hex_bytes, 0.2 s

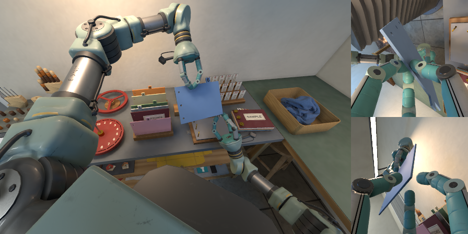R 193 422 367, -40 -73 55, -34 68 65, 26, tips 0 -21 147, 18 10 147, -18 11 147. L 59 299 416, 20 73 -66, -34 68 65, 0, tips 0 9 146, 5 -5 146, -5 -5 145. Base. Head 28 48. Camera 623, 0 75 66, 100 0 0

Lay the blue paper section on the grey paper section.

7F38138A780F813810E26800800800800800800800800800800800800800800800C10800800800800800800800800800800800800800800
